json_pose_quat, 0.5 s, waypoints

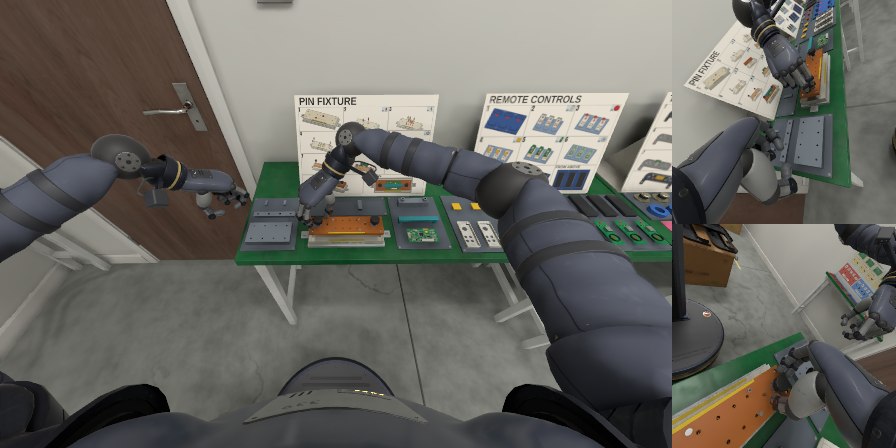R 510 47 877, 0 0 -100, -51 86 0, 31, tips 15 24 124, 24 70 125, 6 70 126, -10 40 66, -22 39 59. L 493 261 925, 0 0 -100, -58 81 -1, 11, tips 18 -28 106, 17 -66 108, 7 -43 74, -10 -40 66, -21 -39 59. Base. Head 0 52. Camera 125 0 1347, 62 0 -79, 0 -100 0
{"right": {"position": [0.510, 0.047, 0.877], "rotation": [0.001, -0.267, 0.964, 0.001], "gripper": 0.031, "thumb": [0.015, 0.024, 0.124], "index": [0.024, 0.070, 0.125], "middle": [0.006, 0.070, 0.126], "ring": [-0.010, 0.040, 0.066], "little": [-0.022, 0.039, 0.059]}, "left": {"position": [0.493, 0.261, 0.925], "rotation": [0.001, -0.306, 0.952, -0.002], "gripper": 0.011, "thumb": [0.018, -0.028, 0.106], "index": [0.017, -0.066, 0.108], "middle": [0.007, -0.043, 0.074], "ring": [-0.010, -0.040, 0.066], "little": [-0.021, -0.039, 0.059]}, "base": [0.000, 0.000, 0.000], "head": [0.000, 0.908]}

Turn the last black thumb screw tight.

{"right": {"position": [0.510, 0.048, 0.876], "rotation": [0.000, -0.732, 0.681, -0.002], "index": [0.023, 0.070, 0.125], "little": [-0.021, 0.039, 0.059]}, "left": {"position": [0.493, 0.262, 0.925], "rotation": [0.001, -0.306, 0.952, -0.003], "gripper": 0.012, "thumb": [0.017, -0.028, 0.106]}, "head": [-0.002, 0.908]}
